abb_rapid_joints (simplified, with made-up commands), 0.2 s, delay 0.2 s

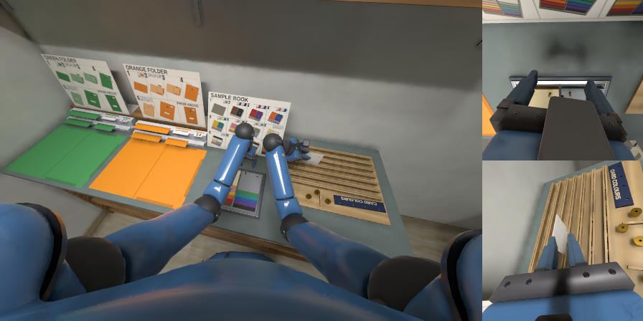R joints -15 22 94 -59 -105 -95, 579 -274 135, 20 -81 -56, -97 -8 -24, 22. L joints -23 31 84 -1 -111 1, 577 13 62, 8 -1 -100, -36 -93 -2, 94. Torso joints 655. Base. Camera 103 4 731, 58 3 -81, 6 -100 0
T_ROB_R: MoveAbsJ [-14.9,21.6,94.2,-59.1,-104.7,-94.7], v10, fine, tool0;
T_ROB_R: g_MoveTo 22.4;
T_ROB_L: MoveAbsJ [-22.6,30.6,84.3,-1.3,-110.5,0.8], v10, fine, tool0;
T_ROB_L: g_MoveTo 94.0;
Set_torso [654.8];
Set_base [0.0,0.0,0.0];

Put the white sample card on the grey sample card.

T_ROB_R: MoveAbsJ [-12.2,37.5,61.3,-69.2,-111.5,-88.7], v800, fine, tool0;
T_ROB_L: MoveAbsJ [-22.7,30.5,84.4,-1.3,-110.6,0.8], v10, fine, tool0;
Set_base [0.1,-0.2,0.0];
